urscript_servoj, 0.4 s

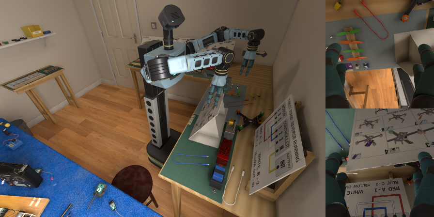R joints 125 38 -110 101 -63 88 147, 453 -140 318, 0 0 -100, 0 100 0, 112, tips 19 -66 131, 19 66 131, -19 66 131, -19 -66 131. L joints 115 51 -102 89 -75 98 -53, 507 276 312, 0 0 -100, 0 -100 0, 112, tips 19 66 131, 19 -66 131, -19 -66 131, -19 66 131. Torso joints 722. Base. Camera 644 -850 800, -49 61 -62, 81 58 -8
servoj([2.1887, 0.6684, -1.9222, 1.7628, -1.0969, 1.5386, 2.5721]) # right
rq_move(0) # right
set_thumb([0.019, -0.066, 0.131]) # right
set_index([0.019, 0.066, 0.131]) # right
set_middle([-0.019, 0.066, 0.131]) # right
set_ring([-0.019, -0.066, 0.131]) # right
servoj([2.0043, 0.8930, -1.7804, 1.5478, -1.3046, 1.7086, -0.9260]) # left
rq_move(0) # left
set_thumb([0.019, 0.066, 0.131]) # left
set_index([0.019, -0.066, 0.131]) # left
set_middle([-0.019, -0.066, 0.131]) # left
set_ring([-0.019, 0.066, 0.131]) # left
set_torso([0.722])
set_base([0.000, 0.000, 0.0000])

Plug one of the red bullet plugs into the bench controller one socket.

servoj([2.1959, 0.6868, -1.9221, 1.7821, -1.0976, 1.5392, 2.5742]) # right
servoj([2.0115, 0.8951, -1.7779, 1.5661, -1.3027, 1.7118, -0.9093]) # left
set_base([0.034, 0.051, -0.0845])
